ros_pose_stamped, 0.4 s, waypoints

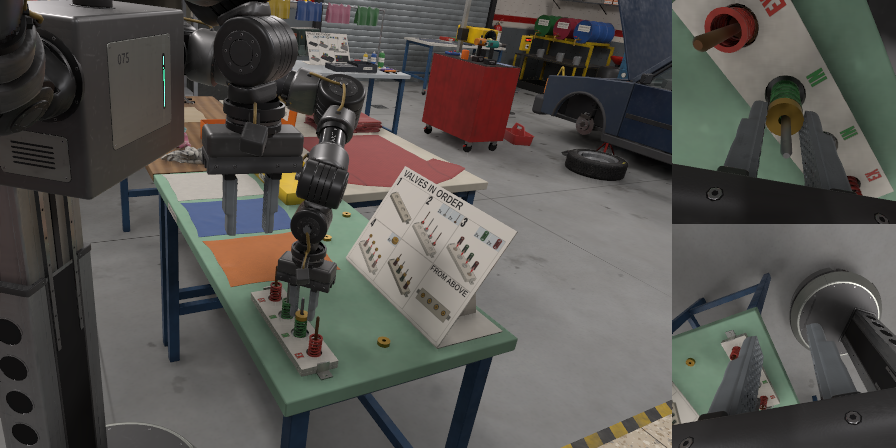R 419 -291 412, 0 0 -100, -87 -50 0, 36. L 443 44 69, 0 0 -100, -99 15 0, 27. Base. Camera 593 -883 697, -10 91 -41, 98 16 11
right_pose: {position: {x: 0.4191, y: -0.2909, z: 0.4117}, orientation: {x: -0.866, y: 0.499, z: -0.001, w: 0.001}}
right_gripper: {position: 0.0359}
left_pose: {position: {x: 0.4432, y: 0.0439, z: 0.0692}, orientation: {x: 0.652, y: -0.759, z: -0.001, w: 0.001}}
left_gripper: {position: 0.0268}
base: {forward: 0.0000, left: 0.0000, turn_left: 0.000}

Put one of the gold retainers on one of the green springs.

right_pose: {position: {x: 0.4191, y: -0.2907, z: 0.4117}, orientation: {x: -0.866, y: 0.499, z: -0.001, w: 0.001}}
left_pose: {position: {x: 0.4427, y: 0.0442, z: 0.0660}, orientation: {x: 0.652, y: -0.758, z: -0.001, w: 0.001}}
left_gripper: {position: 0.0000}
base: {forward: 0.0000, left: 0.0000, turn_left: 0.001}
